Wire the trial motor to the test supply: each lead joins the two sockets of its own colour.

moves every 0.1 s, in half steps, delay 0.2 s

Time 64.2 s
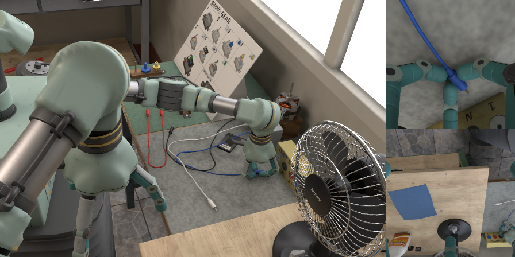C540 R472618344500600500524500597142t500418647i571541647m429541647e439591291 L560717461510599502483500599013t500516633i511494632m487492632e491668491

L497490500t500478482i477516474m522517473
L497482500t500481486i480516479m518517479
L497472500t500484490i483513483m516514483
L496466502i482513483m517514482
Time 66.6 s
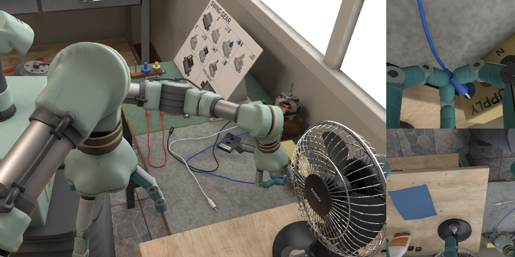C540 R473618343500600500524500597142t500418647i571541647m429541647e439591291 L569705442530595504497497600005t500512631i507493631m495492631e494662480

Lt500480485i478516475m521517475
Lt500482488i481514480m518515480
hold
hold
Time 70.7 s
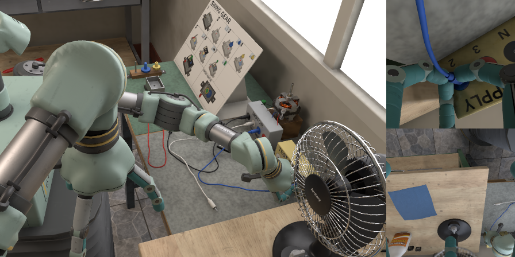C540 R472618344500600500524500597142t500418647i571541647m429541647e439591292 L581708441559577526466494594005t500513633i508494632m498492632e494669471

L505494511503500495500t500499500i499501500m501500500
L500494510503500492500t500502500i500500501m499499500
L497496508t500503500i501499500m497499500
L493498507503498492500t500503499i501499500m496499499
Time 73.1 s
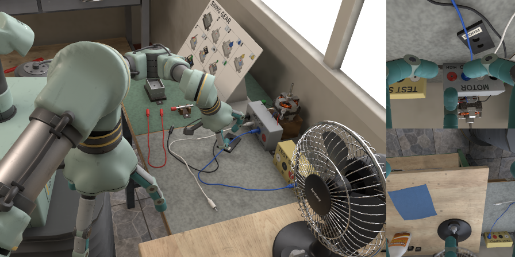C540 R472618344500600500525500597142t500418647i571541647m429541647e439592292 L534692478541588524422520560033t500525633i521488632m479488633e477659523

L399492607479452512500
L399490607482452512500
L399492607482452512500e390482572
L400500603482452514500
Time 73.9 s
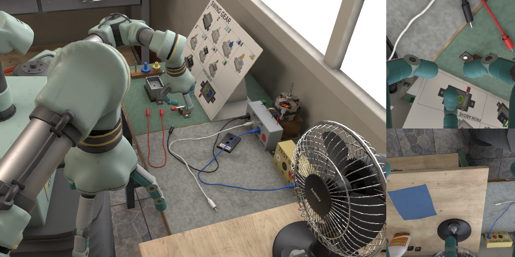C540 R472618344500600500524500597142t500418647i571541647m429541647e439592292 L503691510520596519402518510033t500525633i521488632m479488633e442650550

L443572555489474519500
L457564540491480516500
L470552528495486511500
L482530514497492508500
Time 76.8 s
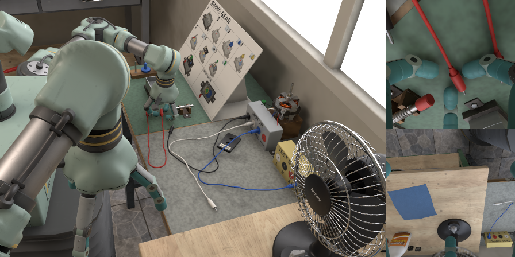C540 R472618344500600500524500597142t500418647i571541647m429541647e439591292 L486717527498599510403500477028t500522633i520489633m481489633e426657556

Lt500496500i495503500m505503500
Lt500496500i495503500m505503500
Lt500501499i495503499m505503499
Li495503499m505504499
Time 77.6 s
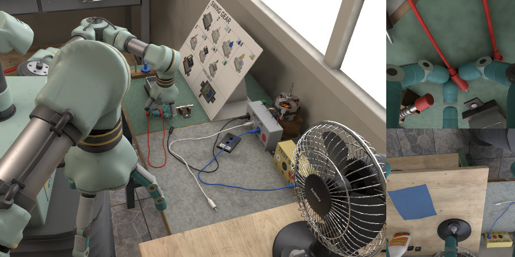C540 R472618344500600500524500597142t500418647i571541647m429541647e439591292 L486717527498599510403500477010t500519633i509495632m491494633e426657556

Lt500489494i488507490m512507490
Lt500480487i479513477m523513477
Lt500476481i474516467m527516466
Lt500478482
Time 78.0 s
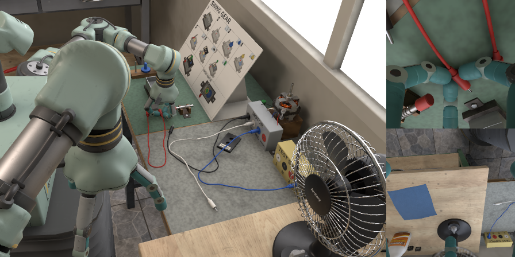C540 R472618344500600500524500597142t500418647i571541647m429541647e439591292 L486717527498599510403500477008t500519633i507496633m492495633e426657556

L498492499t500477483i473516468m527517467
L498484499
L498472499t500478483i473516467
L497466500t500477481i472517465m528518465
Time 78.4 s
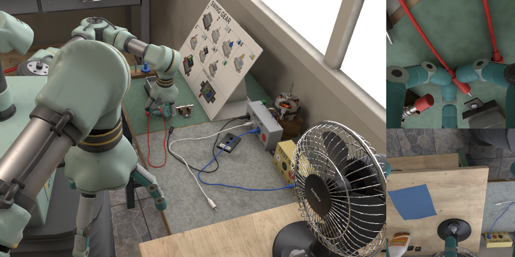C540 R472618344500600500524500597142t500418647i571541647m429541647e439591292 L486717527498599510403500477004t500515631i506496631m495495632e426657556

L498462499
L497464500
L498474499
hold
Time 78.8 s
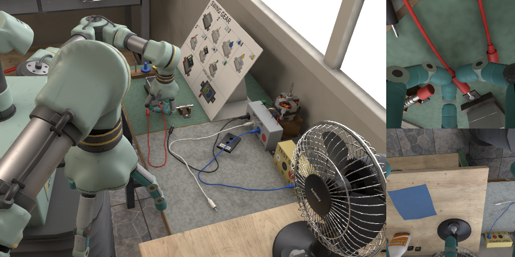C540 R472618344500600500524500597142t500418647i571541647m429541647e439591292 L485713527498599510403500477003t500515631i506496632m495495632e426655556

hold
hold
hold
hold
hold
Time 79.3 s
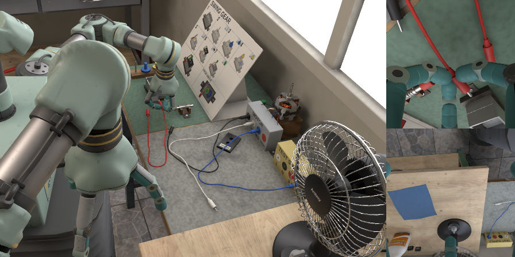C540 R472618344500600500524500597142t500418647i571541647m429541647e439591292 L485709527498599510403500477003t500515632i506496632m495495633e426654556

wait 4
L497486493493500495500
L498474486487500491500
L496452475474502484500
L495434462465506477500
L496412443454514468500
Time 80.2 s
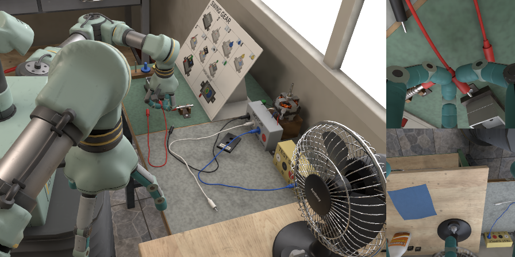C540 R473618344500600500524500597142t500418647i571541647m429541647e439591292 L485708526500600506403502477003t500515632i506496632m495495633e424654556

L501394427449524461500
L507384414453538456500
L513384406461550455500
L520392403475560455500
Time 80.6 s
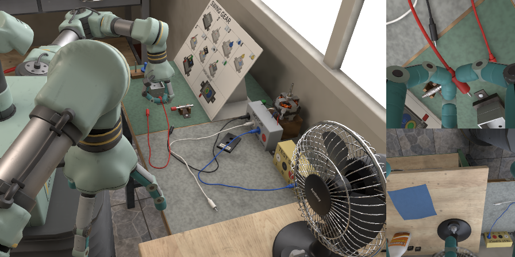C540 R472618344500600500524500597142t500418647i571541647m429541647e439591292 L486694516517597481402514484003t500515632i506496632m495495633e415650558

L525402407489566457500
L529414410502568460500
L533426416512570459500
L538440422520568458500
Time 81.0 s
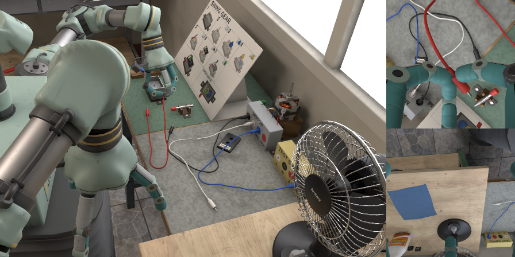C540 R472618344500600500524500597142t500418647i571541647m429541647e439591292 L490676501530587460408537512003t500515632i506496632m495495633e414648558

L544450428526568457500
L551464438531566456500
L558474446537564455500
L566490456543562457500
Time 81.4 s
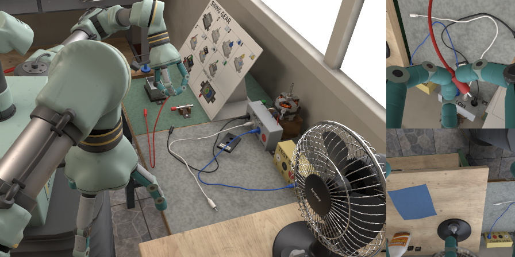C540 R472618344500600500524500597142t500418647i571541647m429541647e439591292 L496667488533584458431552550003t500515632i506496632m495495633e428649556

L573502463549558456500
L581516472555556458500
L586528480558554460500
L593540487563552466500
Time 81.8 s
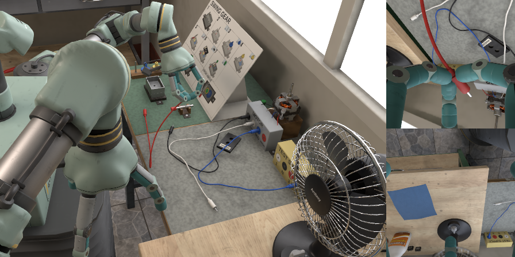C540 R472618344500600500524500597142t500418647i571541647m429541647e439591292 L506665482539584464462551577003t500515632i506496632m495495633e443650550

L598548494569550473500
L605558501573546491500
L607566508574540506500e604514409
L603570514568526529500
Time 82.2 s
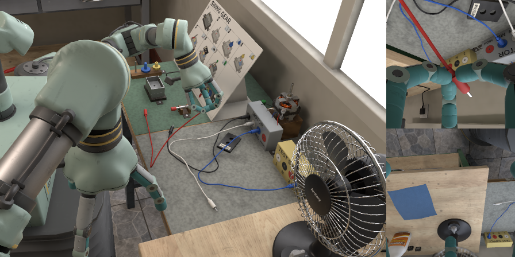C540 R472618344500600500524500597142t500418647i571541647m429541647e439591292 L524672480548586482501520598003t500515632i506496632m496495633e457654542

L591572521561512546500
L577568526553496557500
L565562529546486560500
L555558529537484551500
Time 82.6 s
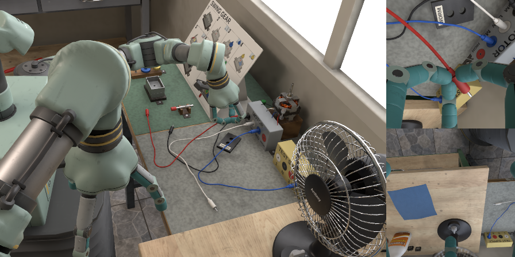C540 R473618344500600500524500597142t500418647i571541647m429541647e439591291 L540685483533594510516484597003t500515632i506496632m496495633e473654527

L552556527528486540500
L546554525519490526500
L541554522511492515500
L533550519507496507500
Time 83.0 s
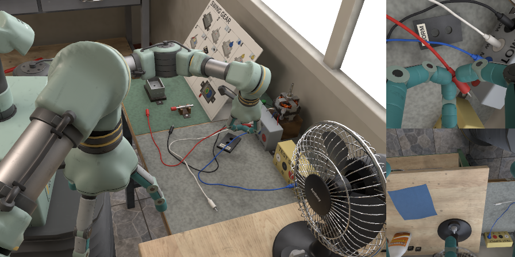C540 R473618344500600500524500597142t500418647i571541647m429541647e439591291 L549695488504595531516469594003t500515632i506496632m496495633e486649508

L527544514
L517530510502500501500
hold
hold
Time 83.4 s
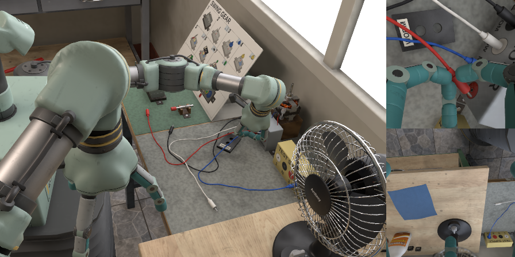C540 R472618344500600500524500597142t500418647i571541647m429541647e439591291 L555703490497594535515466593003t500515632i506496632m496495633e491654497

hold
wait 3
L493498503
hold
hold
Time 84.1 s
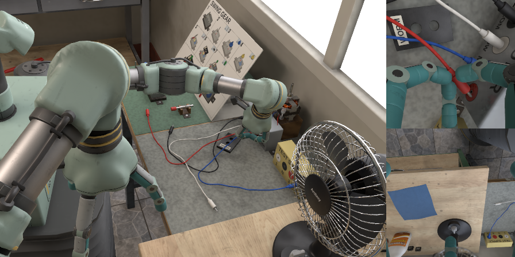C540 R472618344500600500524500597142t500418647i571541647m429541647e439591291 L556704491497594535515466593003t500515632i506496632m496495633e492656495

L496496502
hold
hold
hold
hold
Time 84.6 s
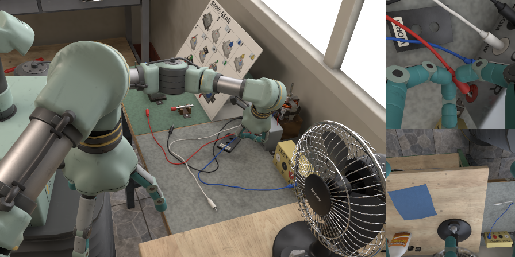C540 R472618344500600500524500597142t500418647i571541647m429541647e439591291 L556704491497594535515466593003t500515632i506496632m496495633e491656496

hold
L500504503507502500500
L504512505515502503500
L507516505517504504500
L507514505514502505500
L505508503509502501500
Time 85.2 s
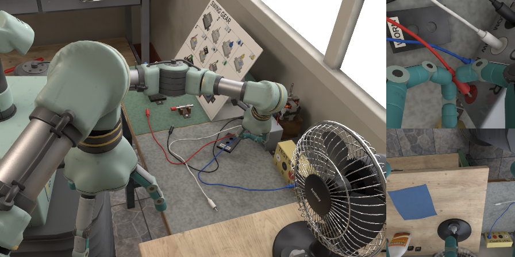C540 R472618344500600500524500597142t500418647i571541647m429541647e439591291 L557706492497592539516462591003t500515632i506496632m496495633e492656494

L502506504
L500504503
L500502503
L502502501
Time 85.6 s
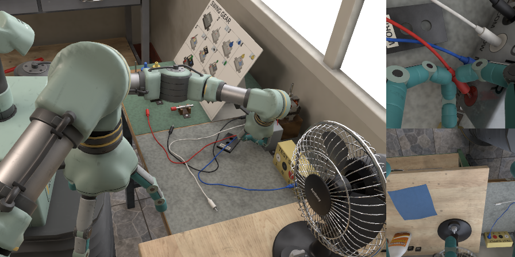C540 R472618344500600500524500597142t500418647i571541647m429541647e439591291 L558707492496590544518458589003t500515632i506496632m496495633e493657489

L503500502
hold
hold
hold
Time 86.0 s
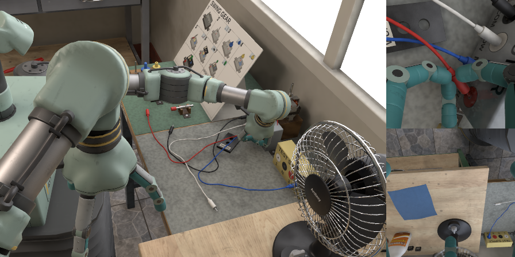C540 R472618344500600500524500597142t500418647i571541647m429541647e439591291 L559708492496590544518458589003t500515632i506496633m496495633e493657488

hold
hold
hold
L504496498497492480500
L506496495493486461500
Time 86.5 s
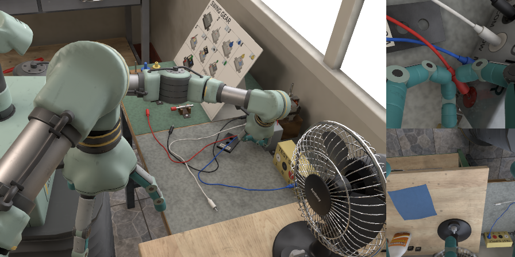C540 R472618344500600500524500597142t500418647i571541647m429541647e439591292 L559708493496590544518458589003t500515632i506496633m496495633e493657487

L506494492492482443500
L505492489491482437500
L506490487492484435500
L508490486494484437500
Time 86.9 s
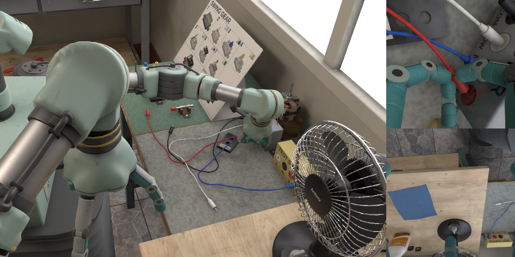C540 R472618344500600500524500597142t500418647i571541647m429541647e439591292 L559709492508590542506457590003t500515632i507497633m497495633e491660496

L508490486498482437500t500475480i469517463m526519463e470538545
L509492487500482438500
L510490490502484450500
L511486495503488465500t500474479
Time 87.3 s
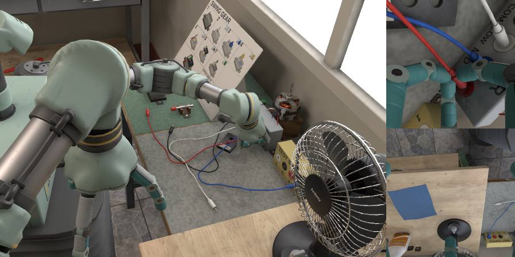C540 R472618344500600500524500597142t500418647i571541647m429541647e439591292 L561709490534584541483462591003t500515632i508497633m498495633e485665508

L513484499503492478500t500474478
L515488503506492485500
L517490507505494486500i468516463
L517494510505494489500
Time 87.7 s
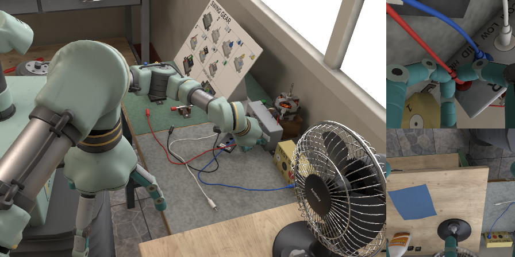C540 R472618344500600500524500597142t500418647i571541647m429541647e439591292 L562708489548575546468466589004t500516633i508498633m499495633e483669510

L517494510
L519492511
hold
L518492513
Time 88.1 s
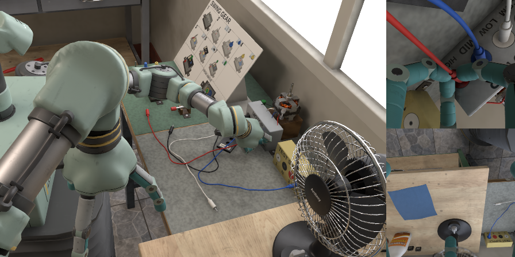C540 R472618344500600500524500597142t500418647i571541647m429541647e439591292 L564708489551571549463466587004t500516633i509498633m500495633e483670509

L518494513m524519463
hold
hold
L510494510t500474480i467515465m524518464
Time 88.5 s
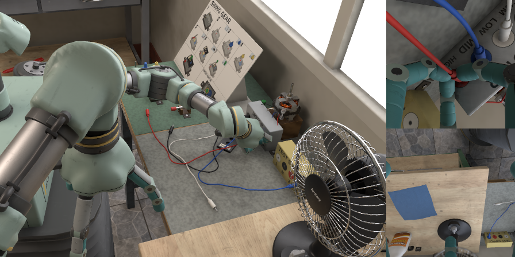C540 R472618343500600500524500597142t500418647i571541647m429541647e439591292 L564708489551571549463466586004t500516633i509498633m500495633e483670508

L504494508501502496500t500478484i473513474m519515473
L500494507502502494500t500490493i488504490m503505490
L498494506502502494500t500499499i503495499m489497499
L497494505503502492500t500501500i505494500m486495500
L494492501503502492500i506494501
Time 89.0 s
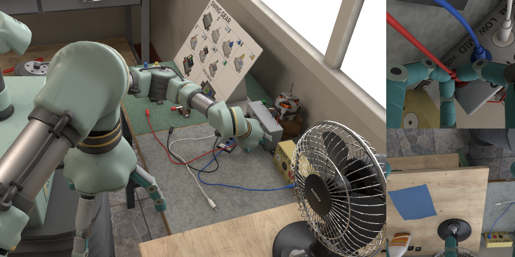C540 R473618344500600500524500597142t500418647i571541647m429541647e440591292 L564708489552570549463467586005t500516633i509498632m500495632e483670509

L487486494i505495502m490499502
L481474489502502497500t500503500i505497501m493499501
L473462486t500508500i506496500m492497500
L466454488t500507500i505498500
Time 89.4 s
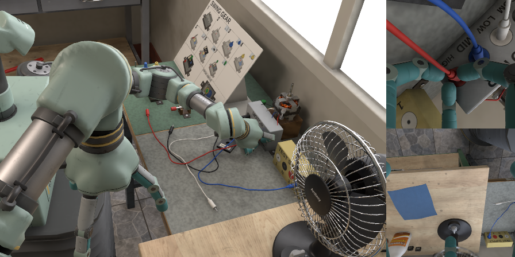C540 R473618344500600500524500597142t500418647i571541647m429541647e439591291 L564707489555567550462466586018t500517633i515491632m487490632e482671510

L450444491496496499500
L430436499488490499500
L404442518475478497500
L386458539462466495500
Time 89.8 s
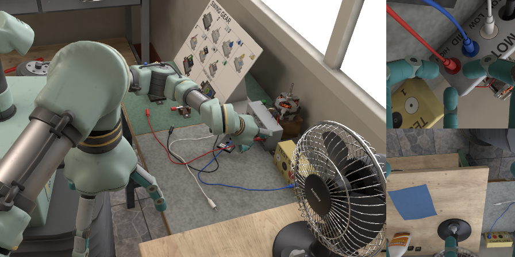C540 R472618344500600500524500597142t500418647i571541647m429541647e439591291 L559701487555567550462466586032t500524633i520488633m479488632e482669512

L372474559453454494500
L368482568450446494500
L366486571449442496500
L366486571450440498500
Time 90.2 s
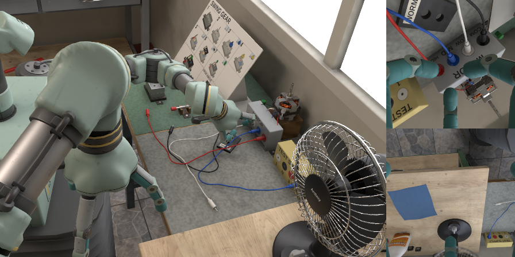C540 R472618344500600500524500597142t500418647i571541647m429541647e439591291 L545694490551572547452479585033t500524633i521488633m479488632e476662523

L363488572451438500500
L364486570453436504500
L364488570456434503500
L364488570459432505500
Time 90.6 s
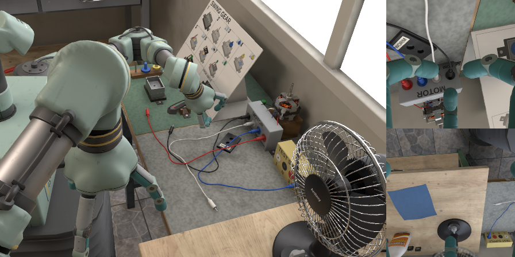C540 R472618344500600500524500597142t500418647i571541647m429541647e439591291 L521692503539584538424505565033t500524633i521488633m479488632e461653539

L365496569460432508500
L369508566463434511500
L382528559467440516500
L397548552473446517500
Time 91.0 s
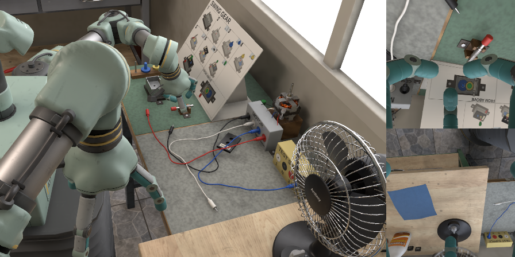C540 R472618344500600500524500597142t500418647i571541647m429541647e439591291 L502690512527592530408515536033t500524633i521488633m479488632e441646551

L415568540476456520500
L430578533480464520500
L448570524486474517500
L464552516491480513500
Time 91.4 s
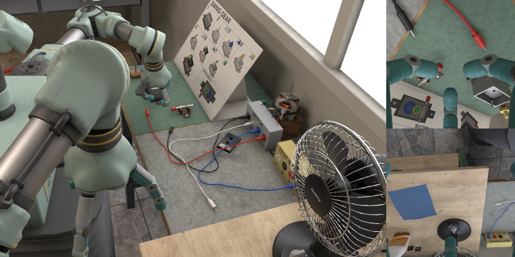C540 R472618344500600500524500597142t500418647i571541647m429541647e439591292 L481697522509598517400509497033t500524633i521488633m479488632e422647557

L479530509
hold
hold
hold
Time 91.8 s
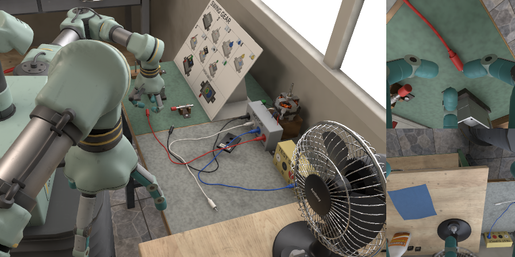C540 R472618344500600500524500597142t500418647i571541647m429541647e439591292 L473707526499599511401500484033t500524633i521488633m479488632e416650558

hold
hold
hold
L500498497
L501498496
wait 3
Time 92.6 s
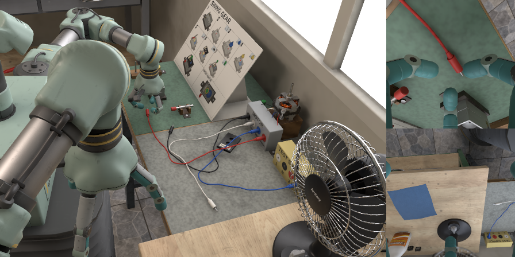C540 R472618344500600500524500597142t500418647i571541647m429541647e439591292 L473708526498599511401500483033t500524633i521488633m479488632e415650558

L497512500498502499500
L497526500498504499500
L498538503500506500500
L499540502
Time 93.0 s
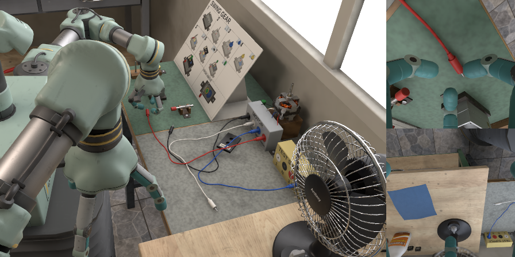C540 R472618344500600500524500597142t500418647i571541647m429541647e439591292 L473709526499599510401500484033t500524633i521488633m479488632e416650558

L499532502
L498524499
hold
hold
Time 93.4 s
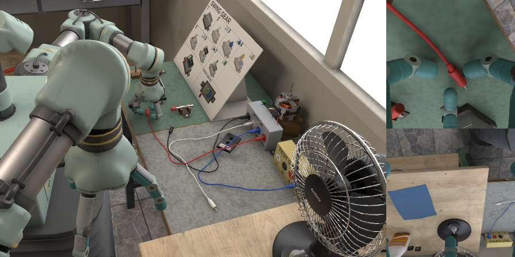C540 R472618344500600500524500597142t500418647i571541647m429541647e439591292 L473716526498599511401500486033t500524633i521488633m479488632e415652558

hold
Lt500495500i497502500m503502500
Lt500494500i496502500m504502500
Li496502500m504502500
Lt500496500i496502500m504503500
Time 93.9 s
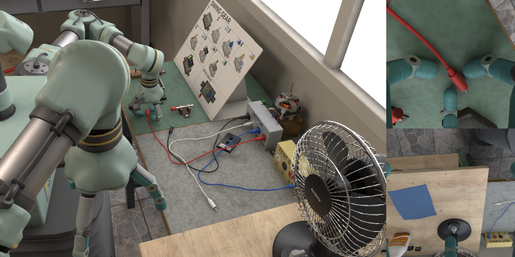C540 R472618344500600500524500597142t500418647i571541647m429541647e439591292 L473717526499599511401500486031t500523633i520488632m479488632e415652558

Lt500497500i496502500m504503500
Lt500497500i496502500m504503500
Lt500496500i496502500m504502500
Lt500496500i496503500m504502500
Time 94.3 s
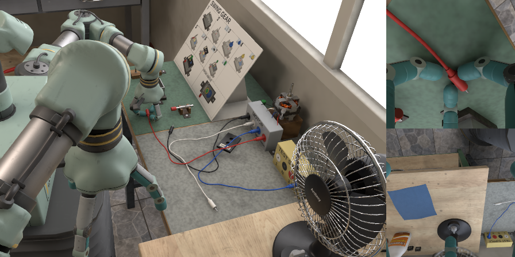C540 R472618344500600500524500597142t500418647i571541647m429541647e439591292 L473717526499599511401500486020t500517633i516491632m484491633e415652558

Lt500501500i500501500m501500500
Lt500491494i488508491m513508491
Lt500482485i477514478m523514478
Lt500476479i473516469m528517468
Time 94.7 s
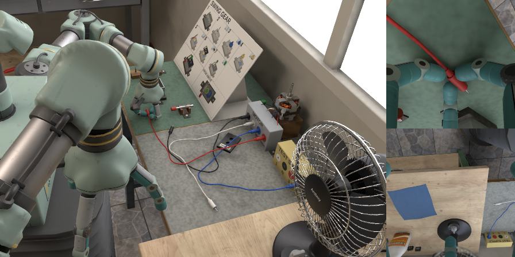C540 R472618344500600500524500597142t500418647i571541647m429541647e439591292 L473717526499599511401500486014t500515633i512492633m487492633e415652558

Lt500477482i477516473m523517472
L498492499t500479484i478515475m521517474
L498484499t500482488i481514481m517515480
L498472499t500484489i483513483m515514482
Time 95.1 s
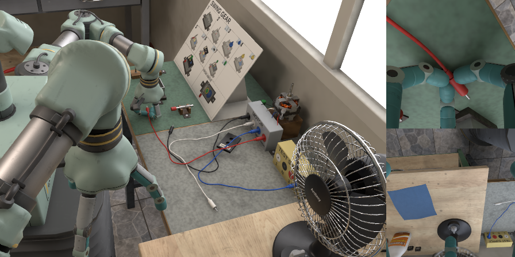C540 R472618344500600500524500597142t500418647i571541647m429541647e439591292 L473717526499599511401500486005t500512630i507493630m495492630e415652558

L498464499
L498462499
L498464499
L498474499
